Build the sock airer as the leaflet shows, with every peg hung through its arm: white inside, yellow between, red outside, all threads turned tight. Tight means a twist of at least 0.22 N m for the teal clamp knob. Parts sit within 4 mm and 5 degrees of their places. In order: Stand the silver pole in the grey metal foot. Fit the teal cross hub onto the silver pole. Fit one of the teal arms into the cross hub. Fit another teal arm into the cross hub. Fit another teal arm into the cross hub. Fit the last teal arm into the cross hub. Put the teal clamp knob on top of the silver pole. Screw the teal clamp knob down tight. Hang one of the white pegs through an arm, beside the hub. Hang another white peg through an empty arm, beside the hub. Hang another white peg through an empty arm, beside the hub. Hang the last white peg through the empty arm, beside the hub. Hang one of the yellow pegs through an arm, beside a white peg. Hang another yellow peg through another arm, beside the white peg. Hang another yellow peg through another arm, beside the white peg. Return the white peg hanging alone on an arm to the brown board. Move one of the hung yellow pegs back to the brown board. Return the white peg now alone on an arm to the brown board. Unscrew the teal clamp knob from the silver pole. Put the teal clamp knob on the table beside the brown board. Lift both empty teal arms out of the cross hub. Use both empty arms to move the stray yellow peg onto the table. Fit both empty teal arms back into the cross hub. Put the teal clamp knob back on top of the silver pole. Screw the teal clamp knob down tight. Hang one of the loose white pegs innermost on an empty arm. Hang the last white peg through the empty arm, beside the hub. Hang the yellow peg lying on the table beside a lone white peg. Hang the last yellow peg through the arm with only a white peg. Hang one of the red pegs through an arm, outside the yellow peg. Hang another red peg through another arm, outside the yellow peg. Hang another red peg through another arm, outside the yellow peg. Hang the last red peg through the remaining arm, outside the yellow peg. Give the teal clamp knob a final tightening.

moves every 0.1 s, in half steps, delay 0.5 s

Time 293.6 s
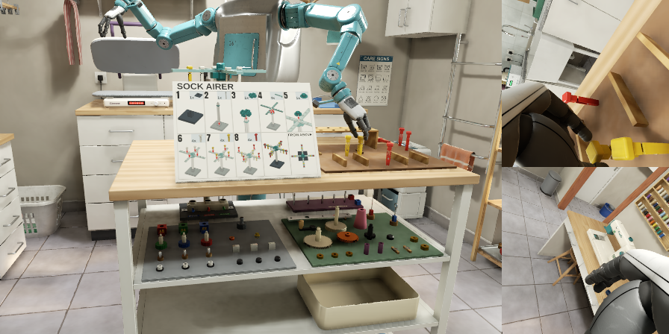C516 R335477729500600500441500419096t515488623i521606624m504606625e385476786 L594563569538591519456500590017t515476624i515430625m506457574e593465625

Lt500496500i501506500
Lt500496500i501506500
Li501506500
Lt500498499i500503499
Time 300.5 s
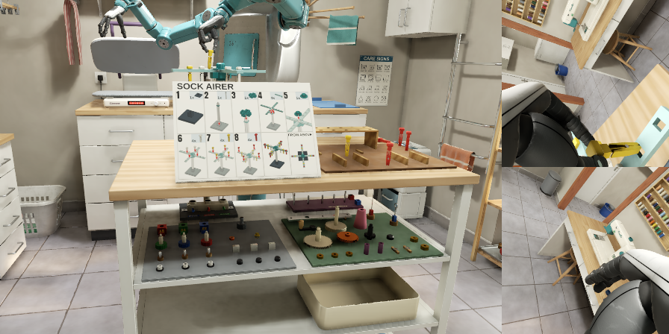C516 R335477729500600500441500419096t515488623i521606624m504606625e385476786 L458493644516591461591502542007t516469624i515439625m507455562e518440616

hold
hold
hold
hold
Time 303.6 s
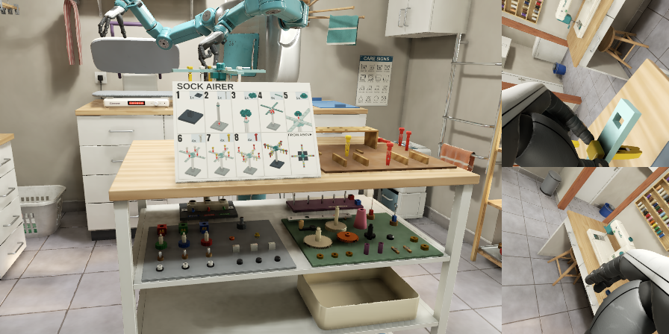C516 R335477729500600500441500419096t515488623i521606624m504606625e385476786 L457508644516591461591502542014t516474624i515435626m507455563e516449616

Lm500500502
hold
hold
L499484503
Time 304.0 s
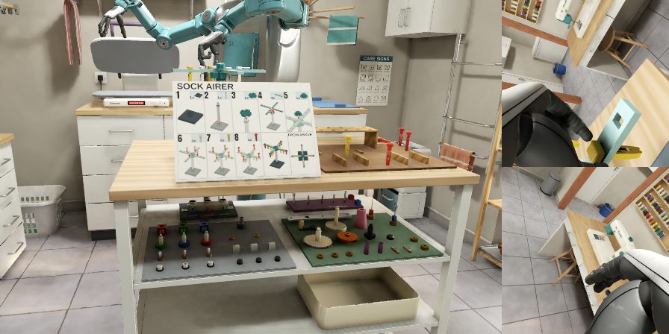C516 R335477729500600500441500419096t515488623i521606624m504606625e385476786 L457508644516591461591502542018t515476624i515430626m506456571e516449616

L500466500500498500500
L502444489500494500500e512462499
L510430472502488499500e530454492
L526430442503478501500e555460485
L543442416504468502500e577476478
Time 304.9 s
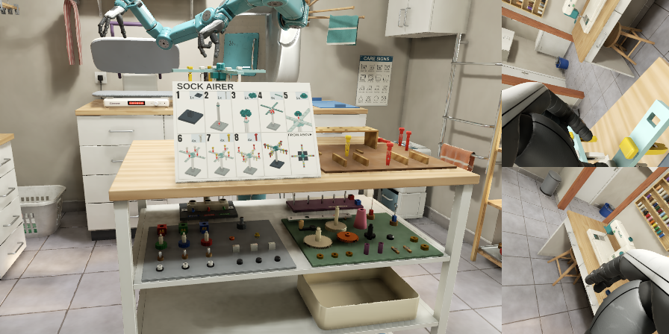C516 R335477729500600500441500419096t515488623i521606624m504606625e385476786 L459495640518591463588501547018t515476624i515430626m506456574e519442616

L595506422503450505500
L597512423503450505500e589516503
L599516424503450505500e592516508
L598516427503450508500e587520514
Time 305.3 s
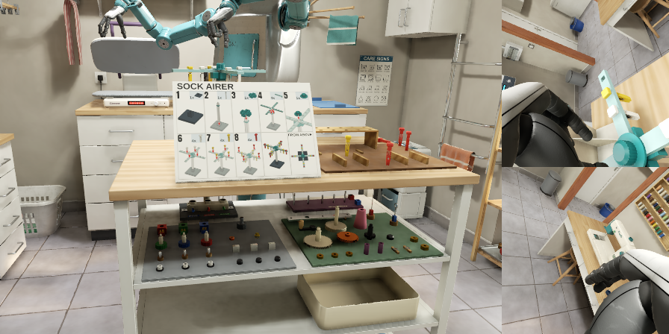C516 R335477729500600500441500419096t515488623i521606624m504606625e385477786 L472488621524593473571502571018t515476624i515430626m506456574e537439611

L600520430503450508500e583522519
L601526435500448507500e575520522
L601536439500446507500
L601546447498446508500
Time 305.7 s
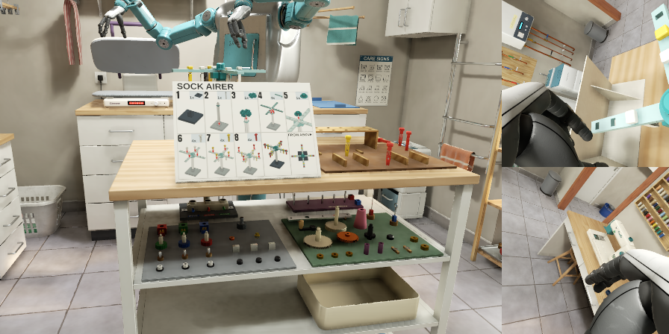C516 R335477729500600500441500419096t515488623i521606624m504606625e385476786 L492489605528595487541501591018t515476624i515430626m506456574e557443611

L600554455498444508500
L599564465498444508500
L595572473497446509500
L590578480496446508500
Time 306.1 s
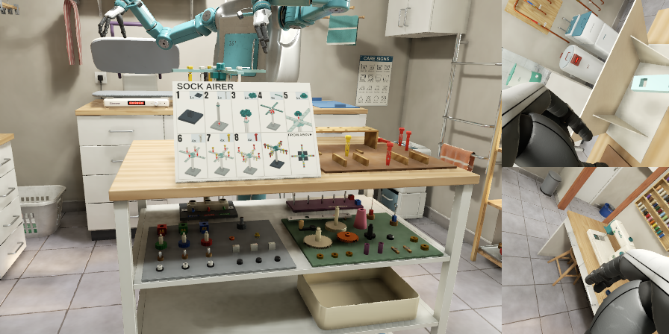C516 R335477729500600500441500419096t515488623i521606624m504606625e385476786 L513494591525597498505501600018t515476624i515430626m506456574e575447614

L589582486494446506500
L589586489493446507500
L589586489493446507500
L587584490493446507500
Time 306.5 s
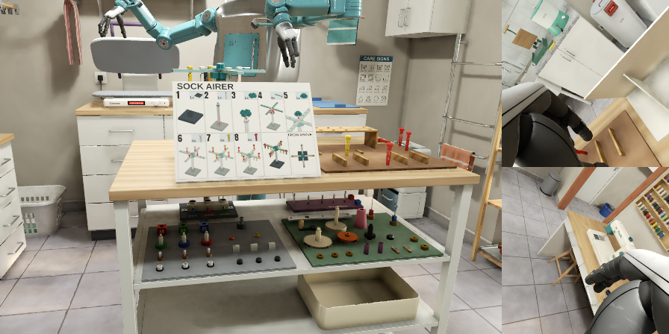C516 R335477729500600500441500419096t515488623i521606624m504606625e385476786 L534506582517598506465500594018t515476624i515430626m506456574e587453620

L587584490492446506500
L585584491493448504500
L578578491492452503500
L569568492492458503500
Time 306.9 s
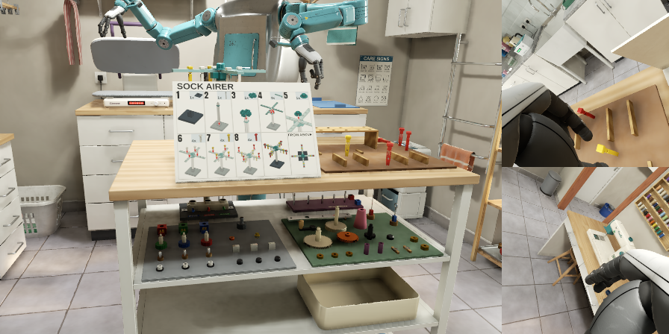C516 R335477729500600500441500419096t515488623i521606624m504606625e385476786 L553524579508599508431500572018t515476624i515430626m506456574e594457625

L556554494494466502500e490506492
L544542494496472501500
L530528494496480501500
L519520499497488499500
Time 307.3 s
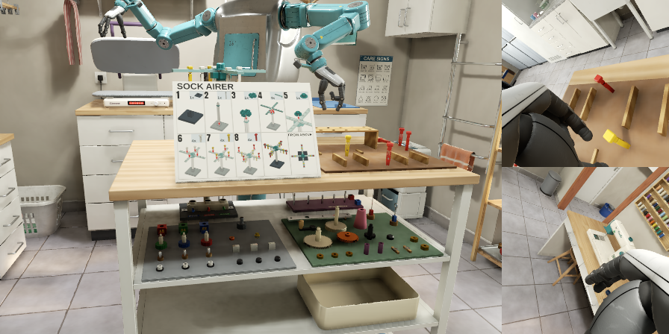C516 R335477729500600500441500419096t515488623i521606624m504606625e385476786 L571542577502600505409500541018t515476624i515430626m506456574e597460627

L510508501497494499500
hold
L500500500500500500500
hold
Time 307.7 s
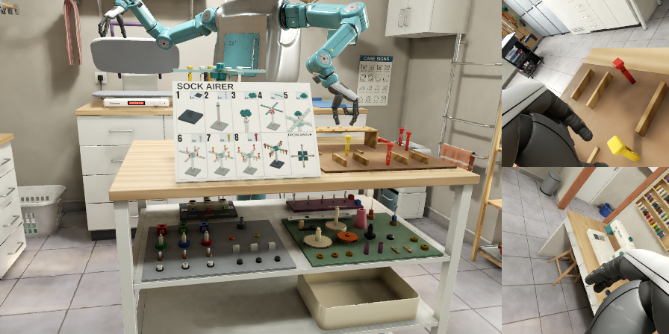C516 R335477729500600500441500419096t515488623i521606624m504606625e385476786 L582553575500600501402500518018t515476624i515430626m506456574e595462626

hold
L502510489500506500500
L504520481500510500500
L502530482500508500500
L500534486500506500500
L500530493
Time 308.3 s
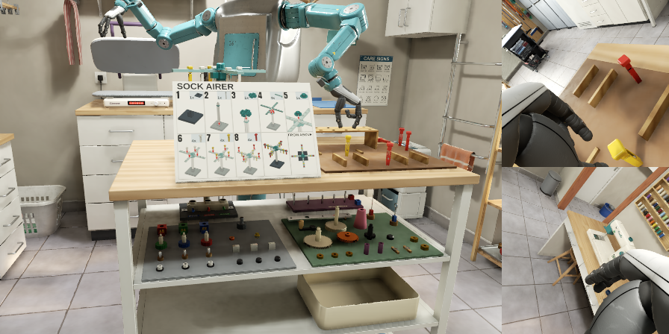C516 R335477729500600500441500419096t515488623i521606624m504606625e385476786 L584554575500600500401500514018t515476624i515430626m506456574e594463626

L501522497
hold
hold
L500500500
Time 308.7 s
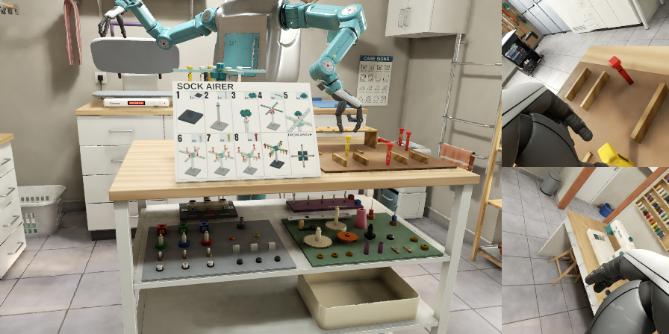C516 R335477729500600500441500419096t515488623i521606624m504606625e385476786 L584558572500600500402500518018t515476624i515430626m506456574e592465624

Lt500495500i500505500
hold
Lt500495500i500506500
Lt500496500i500506500
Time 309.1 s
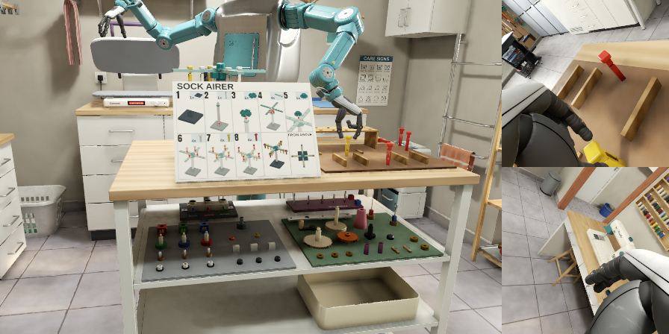C516 R335477729500600500441500419096t515488623i521606624m504606625e385476786 L584563572500600500402500520018t515476624i515430626m506456574e589467623

Lt500496500i500506500
Lt499496500i500506500
Lt500498499i500503499
Lt500494498i501507497m500500499
Lt501490497i502510496m500500497
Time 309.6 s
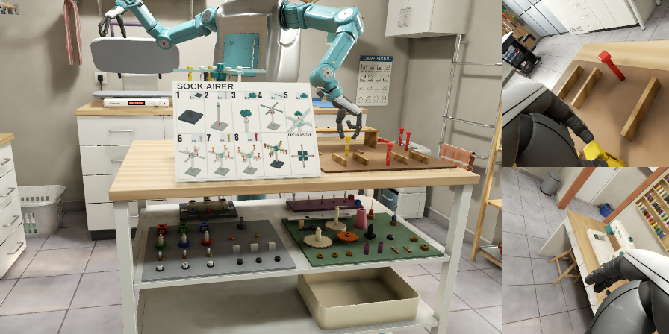C516 R335477729500600500441500419096t515488623i521606624m504606625e385476786 L584563572500600500402500520011t515472624i516435626m506456574e589467623

Lt501489497
Lm500500497
Lm500500497
Lm500500497
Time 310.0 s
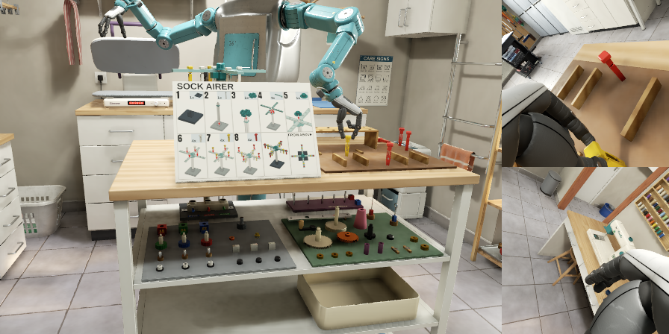C516 R335477729500600500441500419096t515488623i521606624m504606625e385476786 L584563572500600500402500520008t515470625i515439626m506456574e589467623

Lm500500497
hold
L500496500m500500497
L500484500
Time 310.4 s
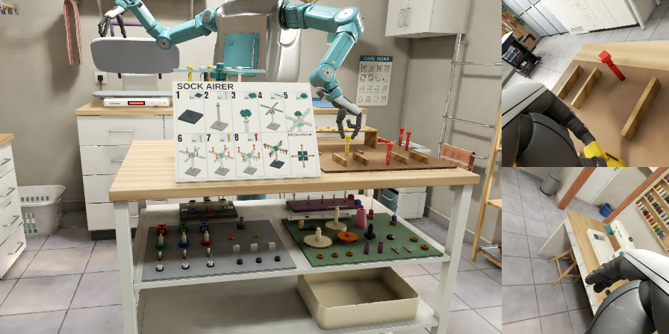C516 R335477729500600500441500419096t515488623i521606624m504606625e385476786 L584563572500600500402500520007t515470624i516440625m506456571e589467623

L498466501500502500500
L488444503500510500500t502489497m500500497
L472426504501520502500
L443422509501540502500
L418424514500558500500
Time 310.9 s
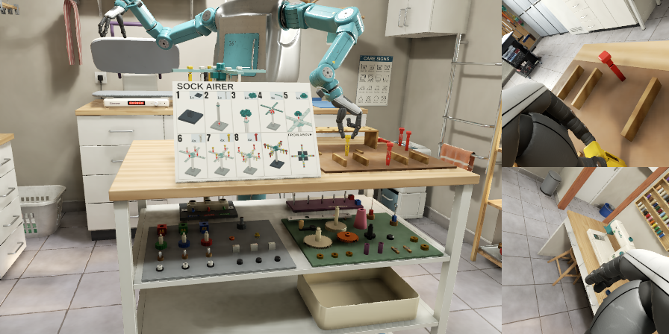C516 R335477729500600500441500419096t515488623i521606624m504606625e385476786 L584562572500600500402500520007t515470624i516440625m506456567e589467623

L406426517500568500500
L403428517502570499500
L405428516502570499500
L405428516500570500500
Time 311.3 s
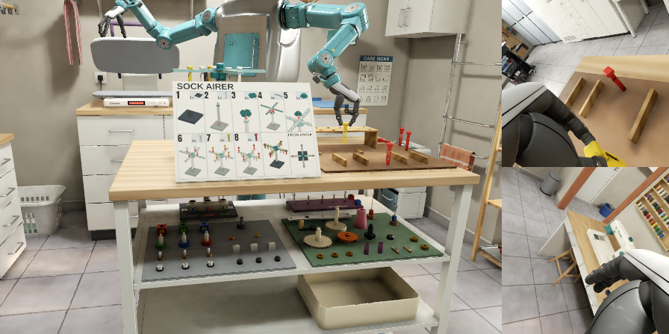C516 R335477729500600500441500419096t515488623i521606624m504606625e385476786 L580550572499600500405499530007t516469624i516439625m506456563e595463626

L405426516501568502500
L405426516501568502500
L405428516503568501500
L405428516502570499500
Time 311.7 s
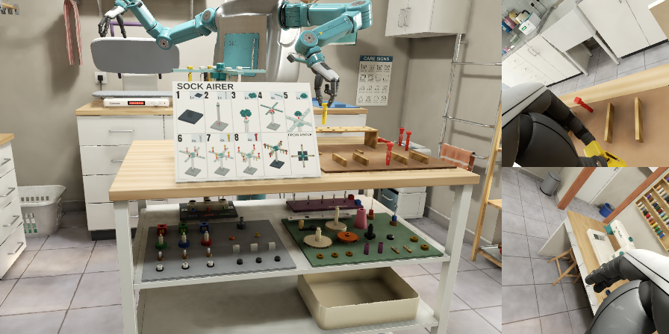C516 R335477729500600500441500419096t515488623i521606624m504606625e385476786 L561534576500600500430500571007t516469624i516439625m506456563e600459630

L405426516500570500500
Re499500498 L404426519501568502500e479482480
L404428519501568502500
L405432516500570500500
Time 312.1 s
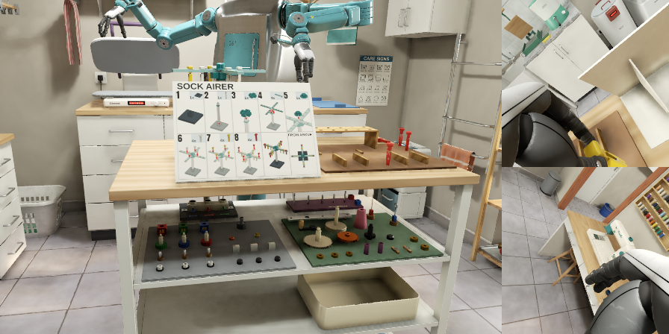C516 R335477729500600500441500419096t515488623i521606624m504606625e385476786 L541518579500600500473500596007t516469624i516439625m506456563e601457631

L402440515500570500500
L400448516500568500500
L406462517501562502500
L413474515501554502500
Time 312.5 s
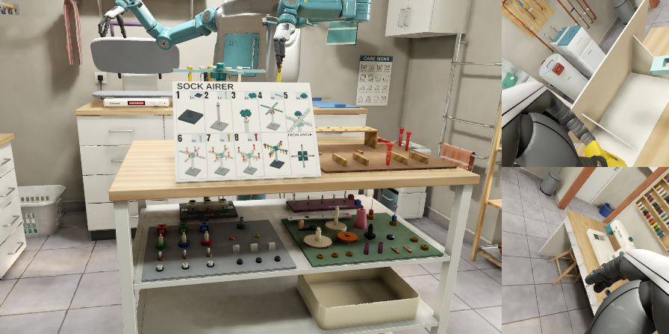C516 R335477729500600500441500419096t515488623i521606624m504606625e385476786 L520503583501600501523499597007t516469624i516439625m506456563e597454628

L428490512500546500500e450488476
L442500510500536500500e459488482
L458504506500524500500
L473506503500516500500
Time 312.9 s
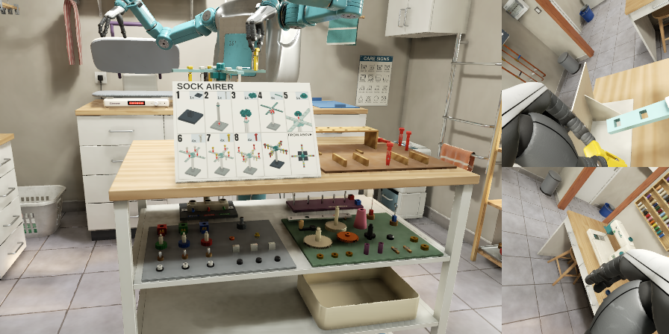C516 R335477729500600500441500419096t515488623i521606624m504606625e385476786 L500491586502600500567499574007t516469624i516439625m506456563e588451621

L487504502
hold
hold
hold
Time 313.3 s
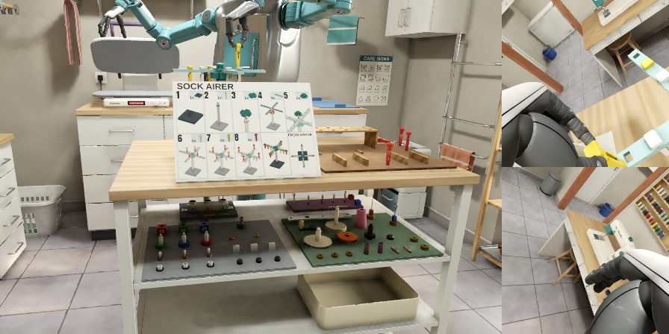C516 R335477729500600500441500419096t515488623i521606624m504606625e385476786 L485489589502600500586499551007t516469624i516439625m506456563e577448615

L503504501498506504500
L506508501496510505500
L506512501
L503514501
L500514500500502500500
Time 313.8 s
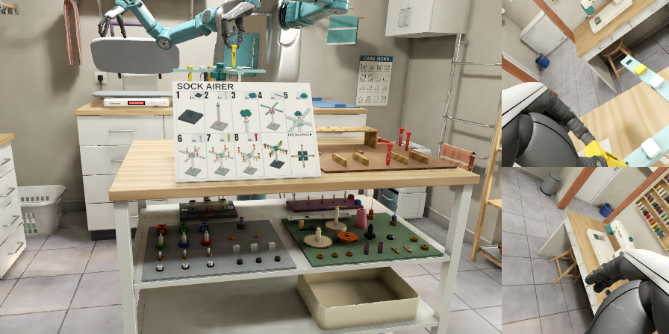C516 R335477729500600500441500419096t515488623i521606624m504606625e385476786 L483489589502600500589499546007t516469624i516439625m506456563e574448614

L500510500
L500506500
hold
hold
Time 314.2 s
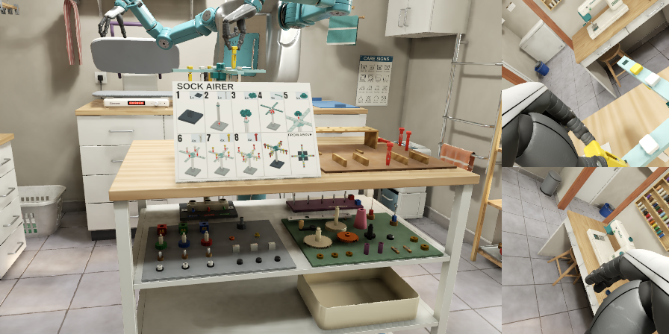C516 R335477729500600500441500419096t515488623i521606624m504606625e385476786 L484491589499600498591501542007t516469624i516439625m506456563e577449615

hold
L500512500
L500526500
L500540500500498500500
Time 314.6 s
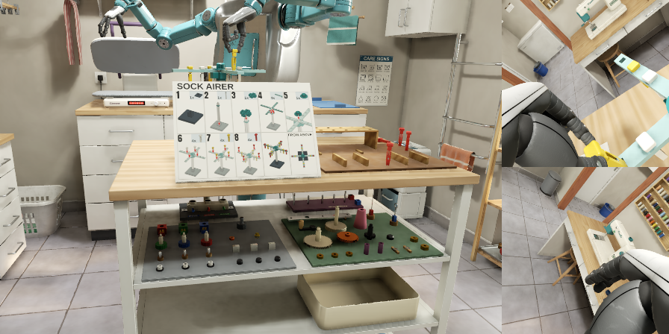C516 R335477729500600500441500419096t515488623i521606624m504606625e385476786 L484493589499600498591501542007t516469624i516439625m506456563e577450615

L499548498
L499548498
L500540500
L500530500
L500520500
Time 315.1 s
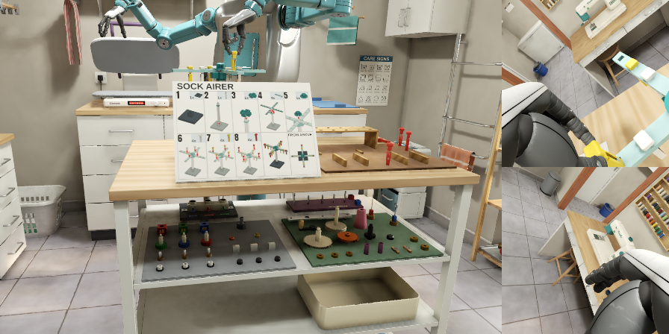C516 R335477729500600500441500419096t515488623i521606624m504606625e385476786 L483496589499600498591501541007t516469624i516439625m506456563e577451615

hold
L500502500
hold
hold
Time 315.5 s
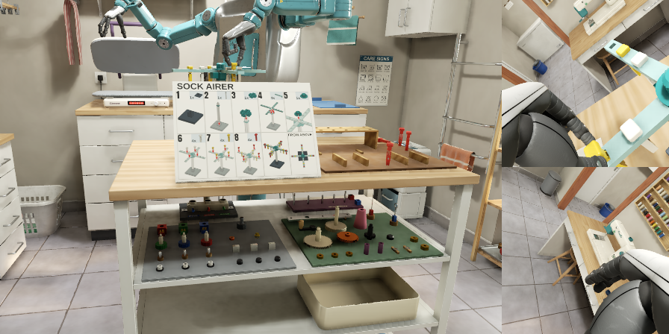C516 R335477729500600500441500419096t515488623i521606624m504606625e385476786 L483505589500600498591501542007t516469624i516439625m506456563e577454615

Lt500495499i500505499
Lt500499500i500501500
Lt500501500i500499500
Lt500502500i500499500
Lt500502500i500498500
Lt500503500i500497500
